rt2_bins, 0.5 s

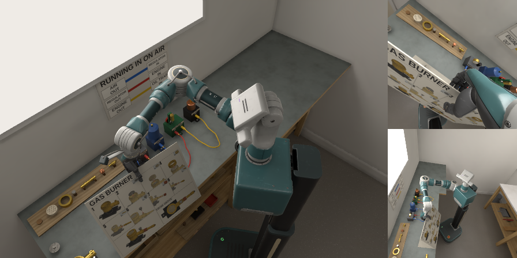R 486 0 240, -38 31 -87, 68 -55 -49, 40, tips 15 19 124, 21 75 125, 4 74 125, -12 75 121, -27 77 109. Base. Camera 141 536 1227, 13 -63 -77, -98 -17 -3

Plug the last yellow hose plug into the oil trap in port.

0 128 128 127 128 128 128 173 128 133 128 128 124 129 128 124 128 128 124 128 128 123 128 128 128 128
